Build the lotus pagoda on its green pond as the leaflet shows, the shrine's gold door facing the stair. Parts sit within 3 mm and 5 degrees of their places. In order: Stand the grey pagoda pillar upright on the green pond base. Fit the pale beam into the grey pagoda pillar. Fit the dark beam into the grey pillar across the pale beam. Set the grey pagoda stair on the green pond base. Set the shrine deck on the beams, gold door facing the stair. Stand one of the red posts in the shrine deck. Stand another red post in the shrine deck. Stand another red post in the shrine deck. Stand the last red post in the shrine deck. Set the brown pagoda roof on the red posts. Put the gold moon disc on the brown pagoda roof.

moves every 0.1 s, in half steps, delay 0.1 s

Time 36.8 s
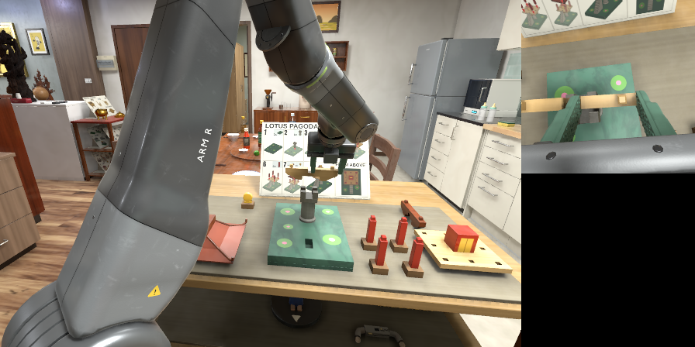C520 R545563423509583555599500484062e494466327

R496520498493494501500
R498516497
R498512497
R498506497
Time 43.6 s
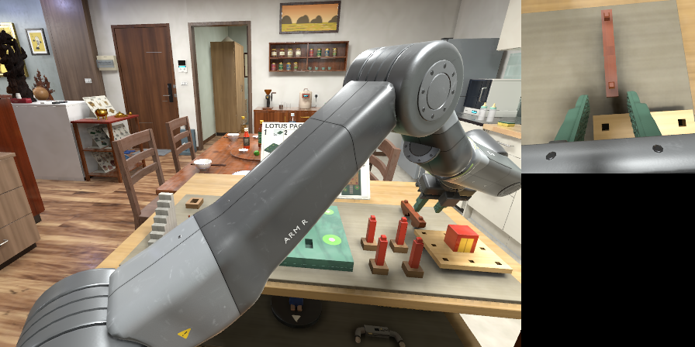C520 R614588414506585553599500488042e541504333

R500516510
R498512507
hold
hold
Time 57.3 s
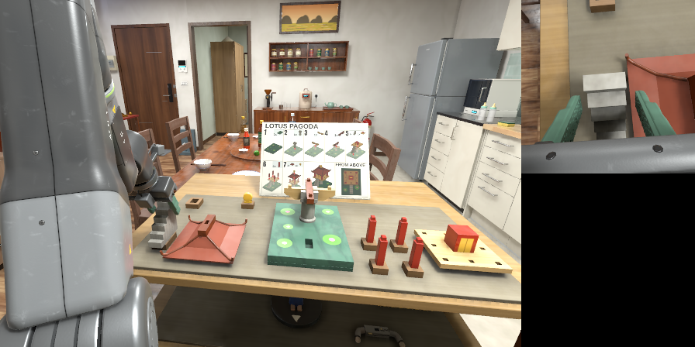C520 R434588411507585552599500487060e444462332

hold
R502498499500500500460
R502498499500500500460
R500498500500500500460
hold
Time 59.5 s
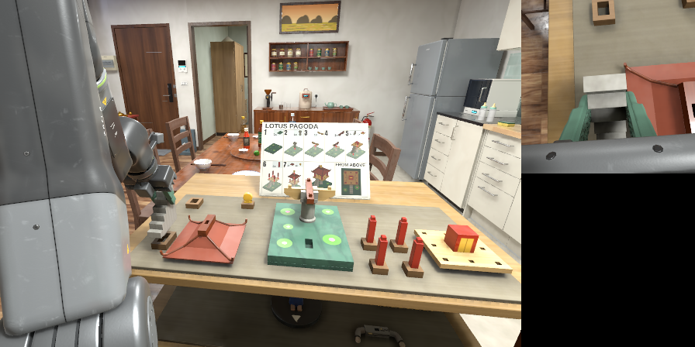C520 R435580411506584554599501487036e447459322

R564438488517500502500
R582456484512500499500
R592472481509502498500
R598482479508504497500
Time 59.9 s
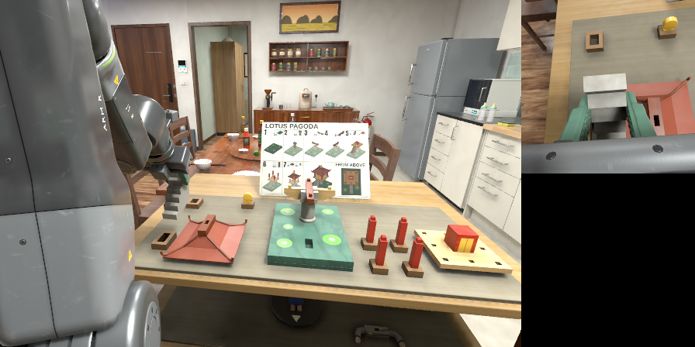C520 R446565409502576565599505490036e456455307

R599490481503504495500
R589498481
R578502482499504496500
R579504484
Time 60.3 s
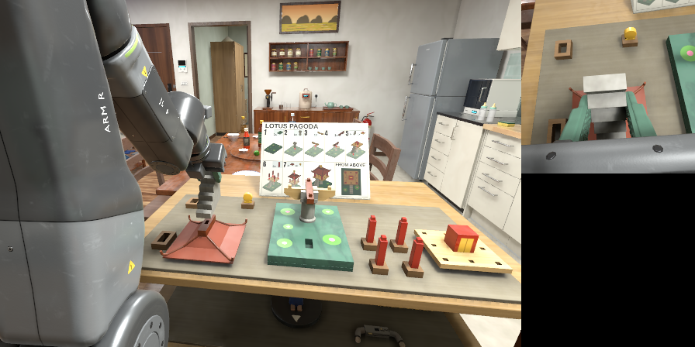C520 R470561405505573568599503489036e460455301

R590508482496504495500
R602512478492504496500
R607516477490502497500
R607518477490502500500
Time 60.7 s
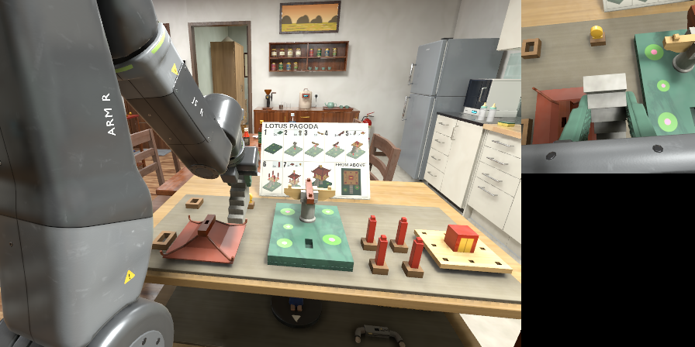C520 R490563401509575565599500486036e463455303

R604520480489502499500
R602524481489500499500
R596528486490500500500
R588530492488500501500
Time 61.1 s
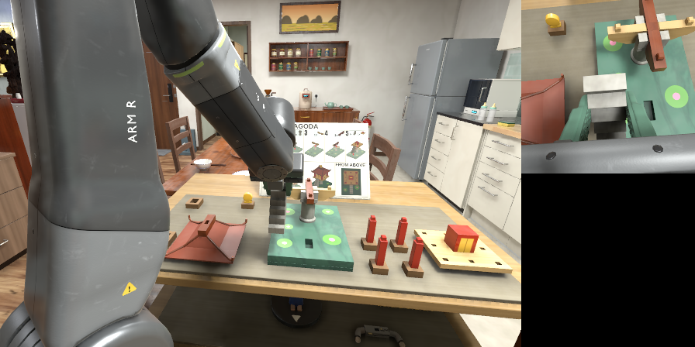C520 R513568396510580559599499486036e473456309

R570532501491500502500
R549530507494498502500
R526526513496498501500
R508522514497498502500
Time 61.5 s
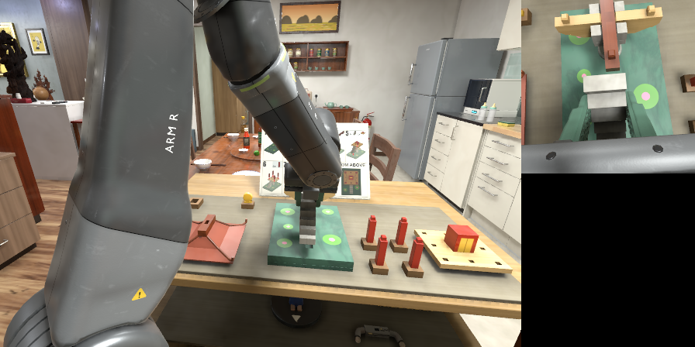C520 R530575396508584554599499487036e485460316

R501514512
R500508510
hold
hold
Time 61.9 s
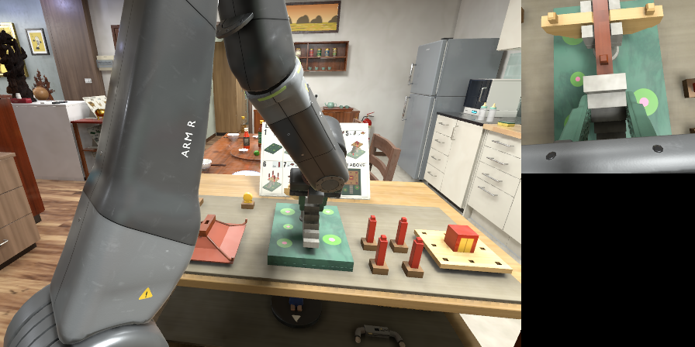C520 R531579399506585552599500488036e489462320

hold
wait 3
R496498498
R494498499
hold
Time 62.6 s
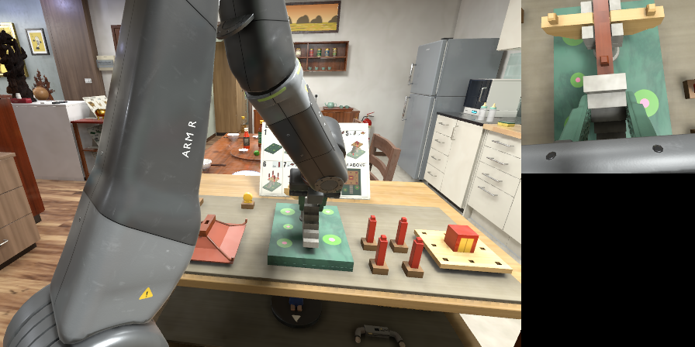C520 R531579400506585552599500488036e489462320

hold
hold
R500502500
R501506502499500498500
R501508502
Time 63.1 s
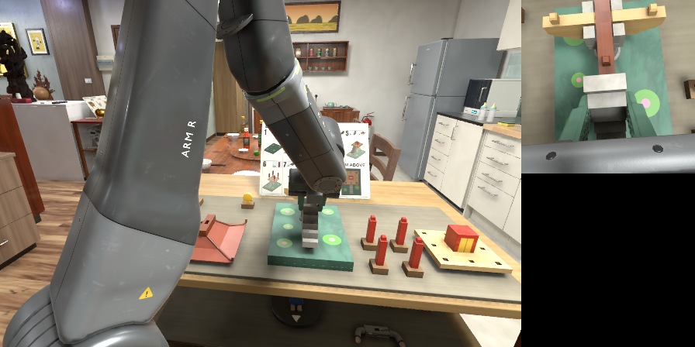C520 R531580400506585552599500488036e489462321

R497508500
R496508498
R499508498
R499510498
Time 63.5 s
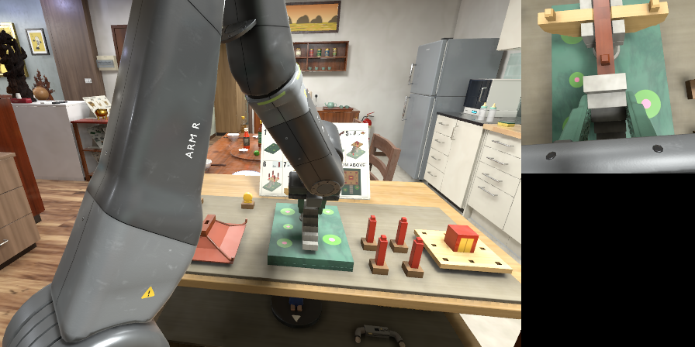C520 R531582400507585552599500488036e490463322

R499510498
R499508498
R499508498
R499506498
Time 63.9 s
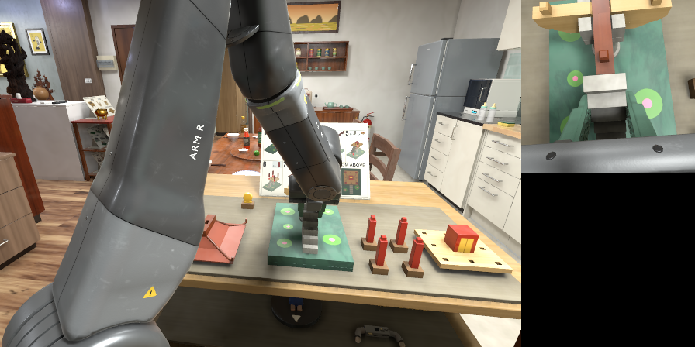C520 R531584400507585552599500487036e492464324

hold
hold
R497502500500500500514
hold
hold
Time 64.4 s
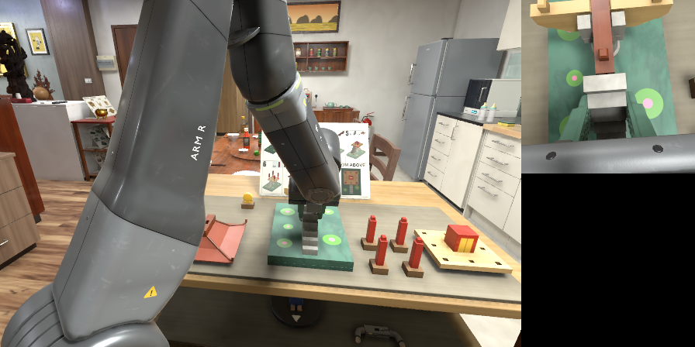C520 R531585400507585552599500487036e492464324

hold
R499498498
hold
R498494497
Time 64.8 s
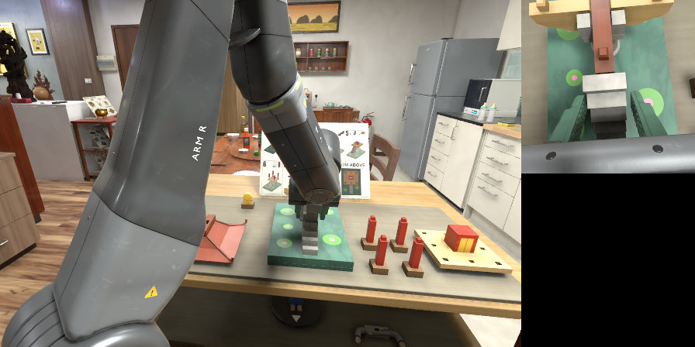C520 R531585400507585552599500487050e492465325

R497482490
R495466481
R495458474
R499456470500500500520
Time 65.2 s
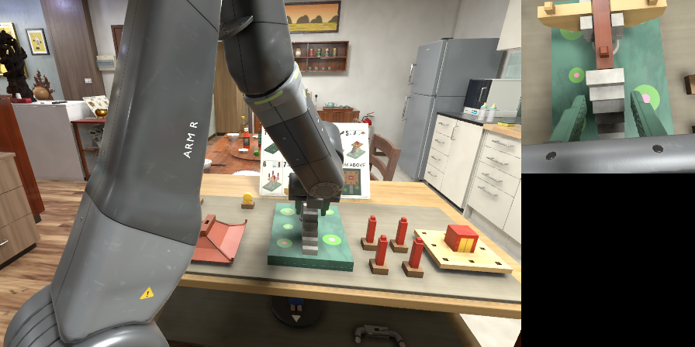C520 R531580397507585552599500487050e490463321

R515464473
R535474477
R563484476
R584488477
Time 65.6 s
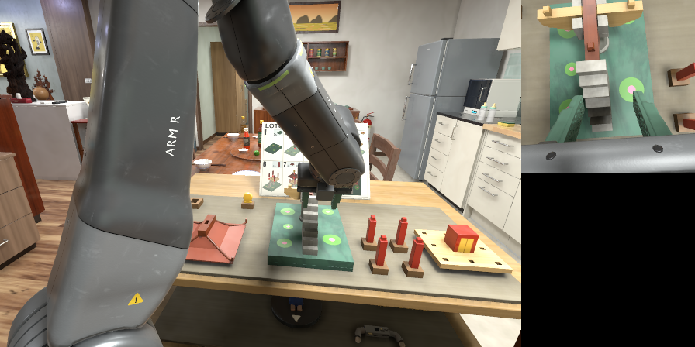C520 R536573392507585552599500487066e486460314

R597494477503500500500
R601496476
R604498477503500498500
R604500480503502498500
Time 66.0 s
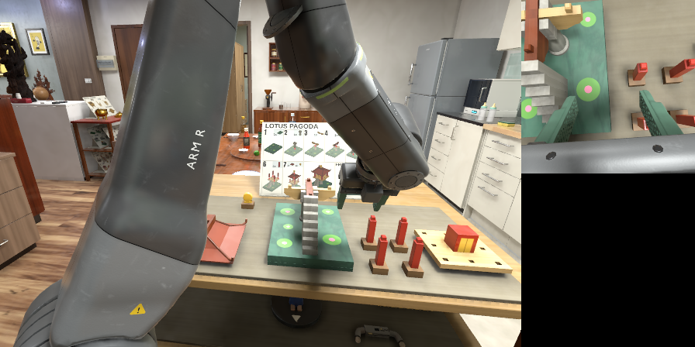C520 R556572387506584553599501488070e497463313

R602502481
R602502481503500498500
R604502480504500499500
R605506481
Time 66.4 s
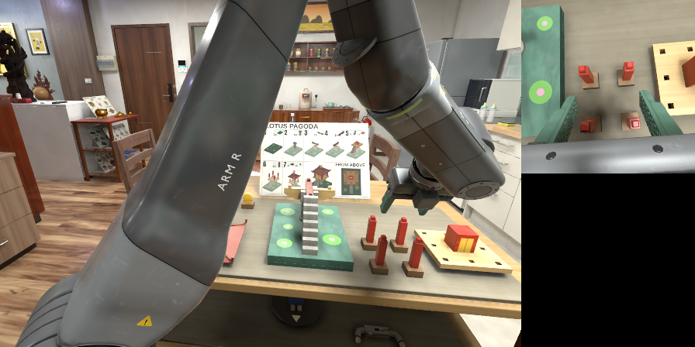C520 R582573382507583556599500487070e511470313

R603508485503500498500
R601510486503500498500
R598514489
R591518492503502500500
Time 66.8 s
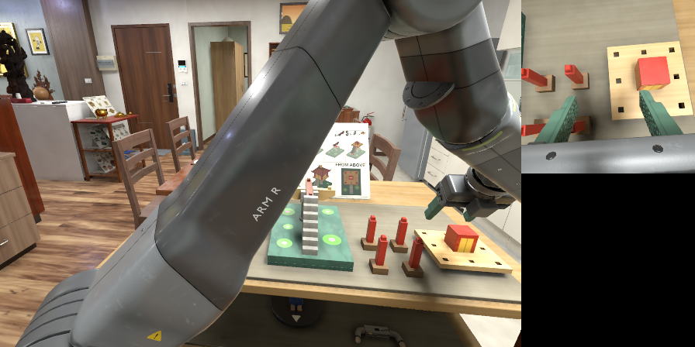C520 R606575379507582557599500488070e527481312

R573524499
R553528506502500499500
R530526512
R513524513
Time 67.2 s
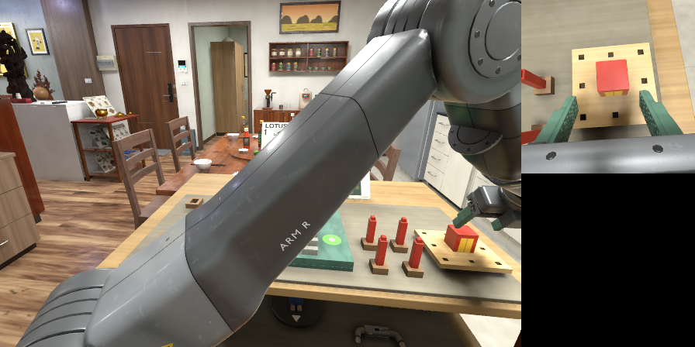C520 R621581380507581558599501487070e539493313

R503518513
R499512508
hold
R498498501502500499500
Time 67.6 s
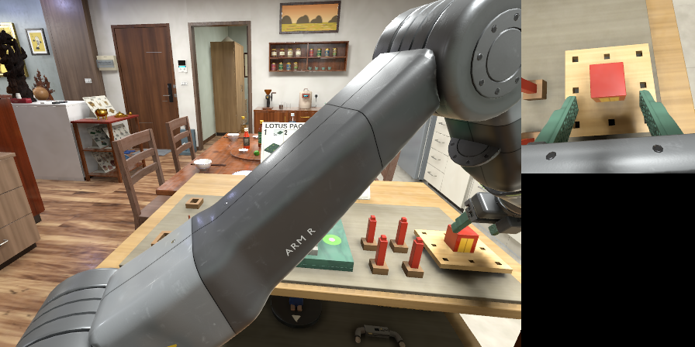C520 R622585382507581558599500487070e542497315

hold
hold
R499516511
R501534524
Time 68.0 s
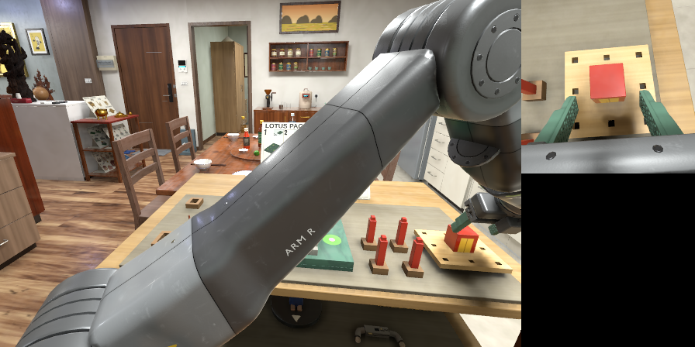C520 R622585382507581559599500487070e542497315

R502542532
R501540530
R500532523
R501522517
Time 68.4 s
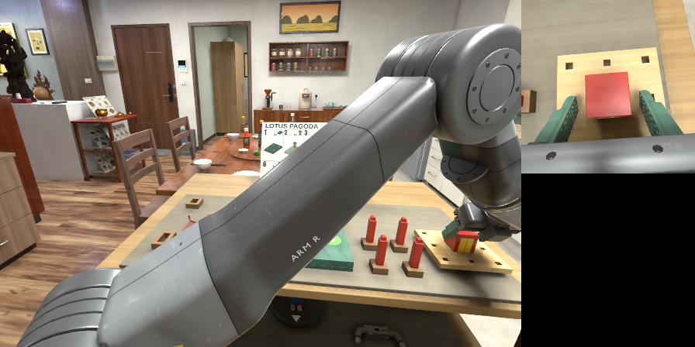C520 R623594389507581558599500487070e545503319

R500514510
R499506506
hold
R497500500
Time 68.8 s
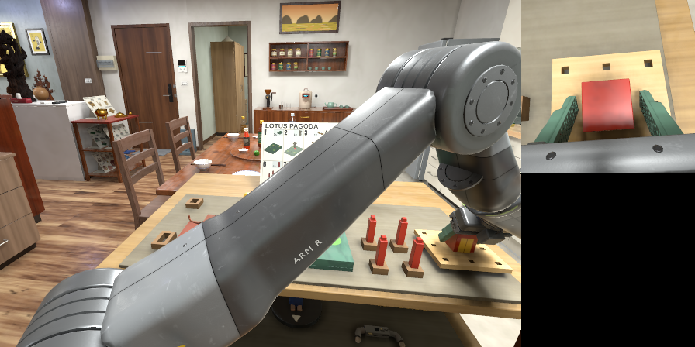C520 R623597392507581558599500487070e547506321

R497500500500500500460
R497498500500500500460
R499498498499500498460
R499498498
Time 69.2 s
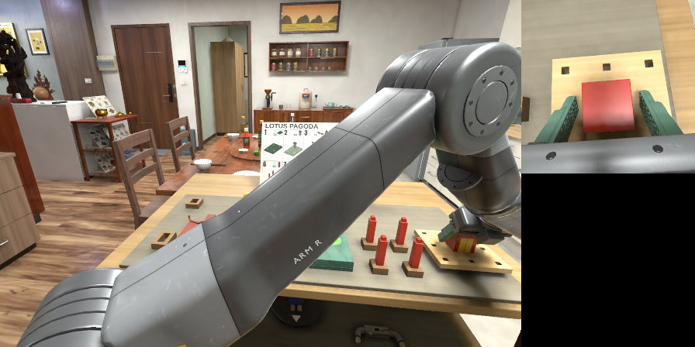C520 R623598392507581558599500487069e547506321

R497498500502500499460
R497496500502500499490
R497498500500500500490
R499498498500500500490
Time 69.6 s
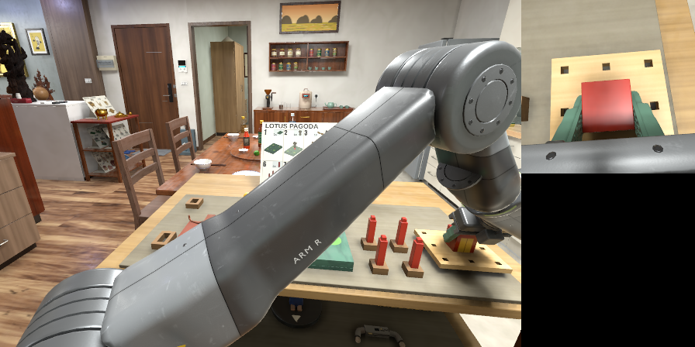C520 R623598392508581558599499487046e547506321

hold
hold
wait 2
R497482500
R497464500
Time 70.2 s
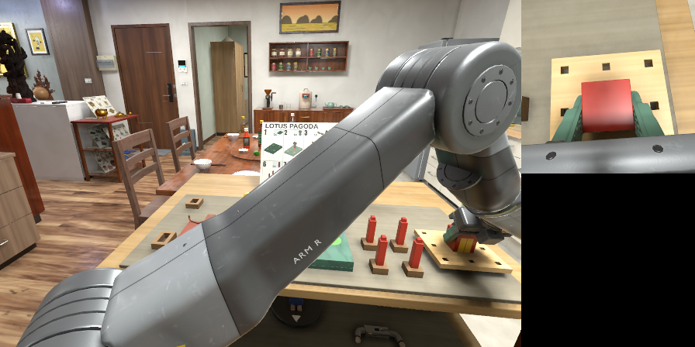C520 R623598392508581558599500487046e547506321

R496442501
R493426501
R481414505
R471406512
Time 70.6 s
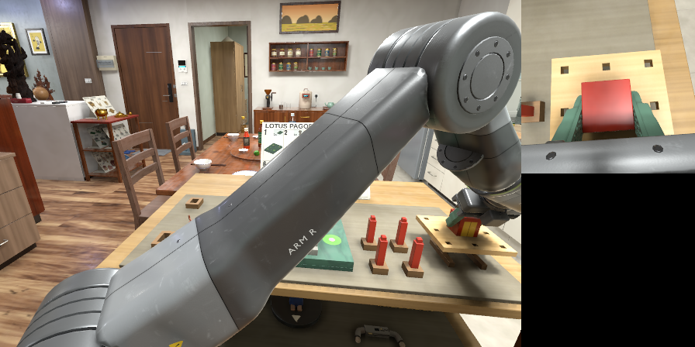C520 R622584392508581558599500487046e543501320

R455410520
R440420527
R426434533
R422444536
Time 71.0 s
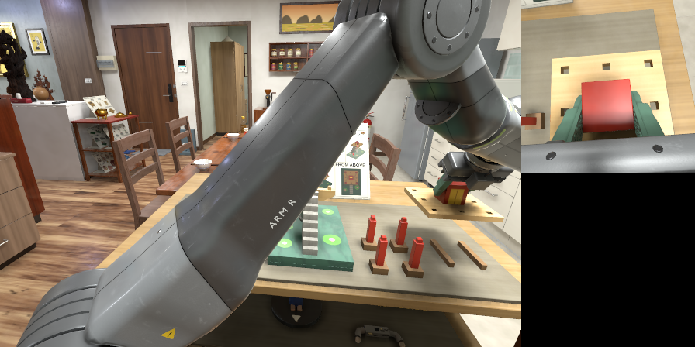C520 R611566397508581558599499487046e533489320

R416456538
R411462539
R410468540
R408474542
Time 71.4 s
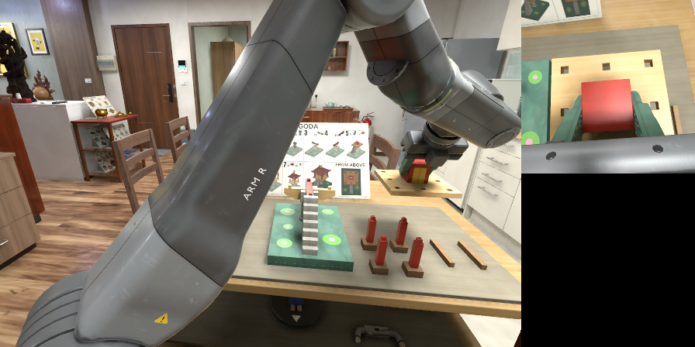C520 R595558405508581558599499487046e519478322

R408480542
R408486542
R414492540
R422496536
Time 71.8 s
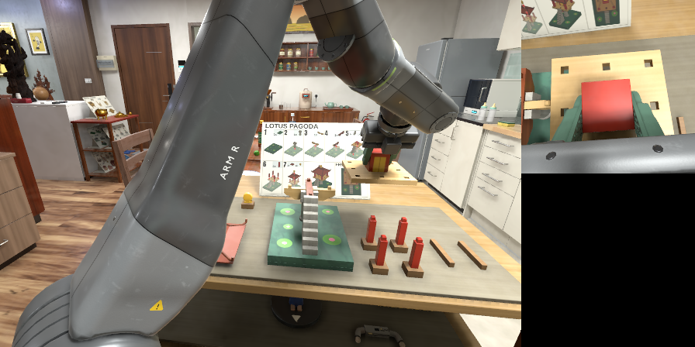C520 R572554416508581558599499487046e507471324

R434502529
R448508521
R466514512
R481514505
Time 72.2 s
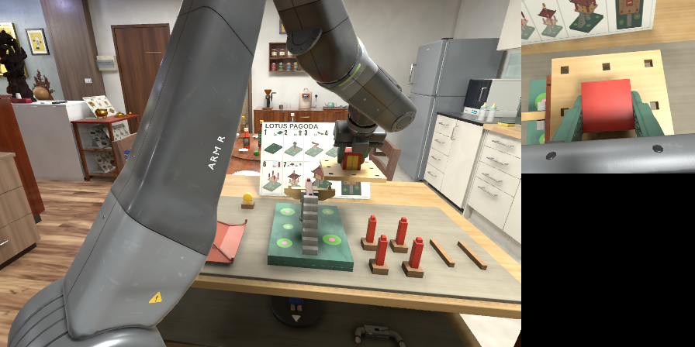C520 R560555422508581558599499487046e500468326

R491508502
hold
hold
hold
hold
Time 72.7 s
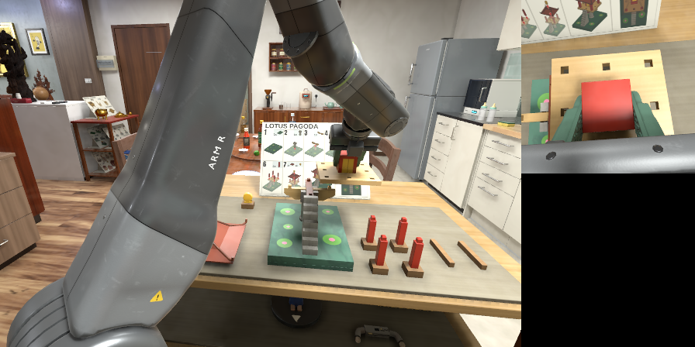C520 R558557423508581558599500487046e500468327

R480496500
R461494502
R441492506
R432494508498500501500
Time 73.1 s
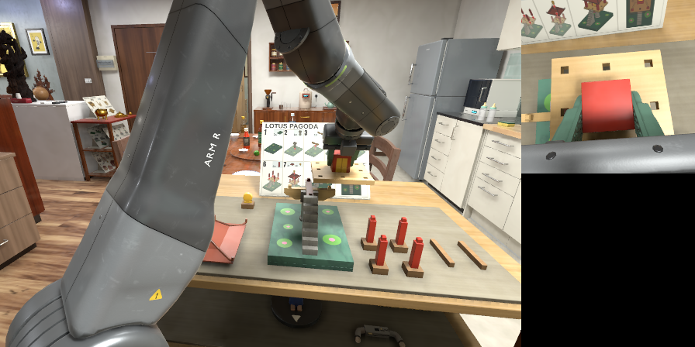C520 R552557424508581558599500487046e497467327

R428500508
R432506508
R448514505
R466524502
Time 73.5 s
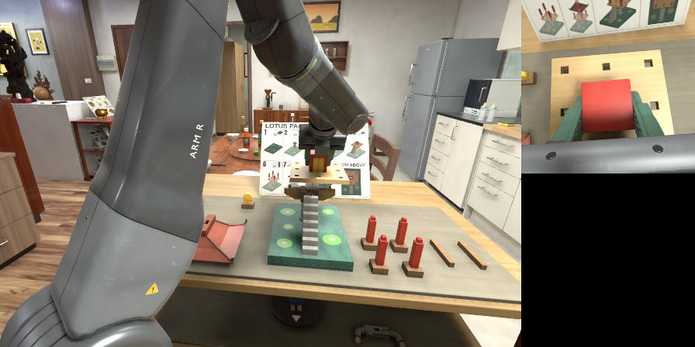C520 R538558426508581558599500487046e490464326

R482526499
R492520499
R496514498
R498512497
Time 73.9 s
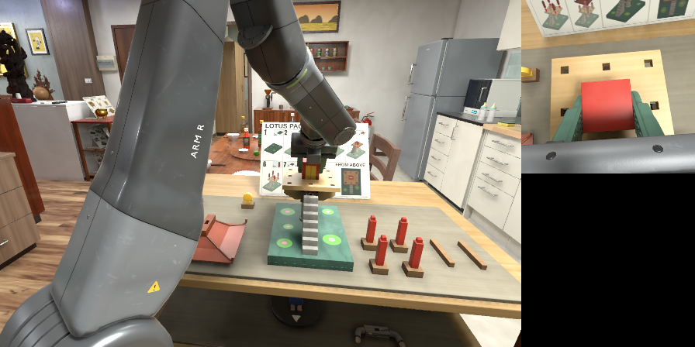C520 R534564426507581558599500487046e490465328

hold
R499498498
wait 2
R498498497
R499502498
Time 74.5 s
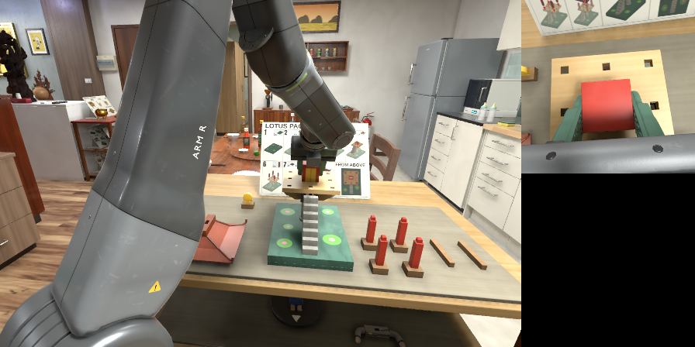C520 R534565426507581558599500487046e490465328

R497506500
R497508500
R498508497
R498506497
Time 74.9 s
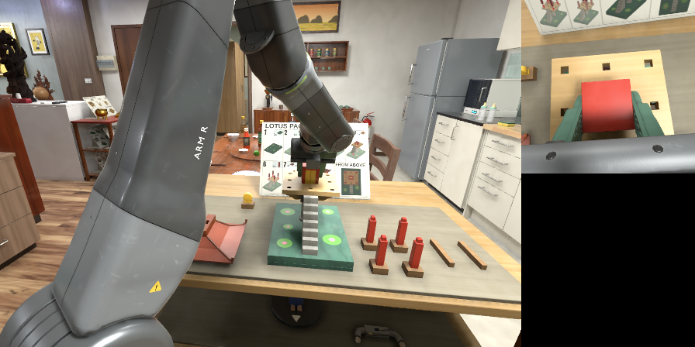C520 R534567426507581558599500487046e491466329

R497506500
R497508500
R498508497
hold
